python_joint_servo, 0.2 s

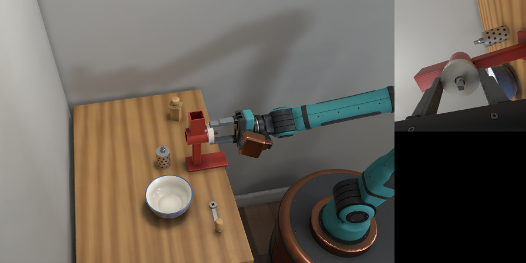R joints 33 -25 136 -36 -27 -52, 542 -243 140, 95 -30 1, 3 8 -100, 58. Base. Camera 1031 527 1122, -33 -59 -73, -87 49 0
arm.servo_j([0.578, -0.429, 2.378, -0.635, -0.466, -0.903])
arm.gripper.move(0.058)
base.move(0.000, 0.000, 0.000)

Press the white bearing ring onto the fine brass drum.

arm.servo_j([0.574, -0.426, 2.377, -0.616, -0.464, -0.263])
arm.gripper.move(0.052)
